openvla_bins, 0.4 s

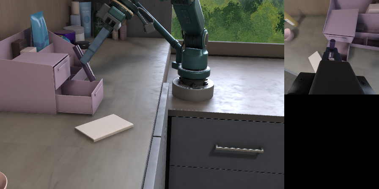R -137 -86 866, -59 80 5, -5 -9 99, 15. Camera 369, 1 -93 -37

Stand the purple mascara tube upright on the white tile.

150 151 87 147 88 164 42
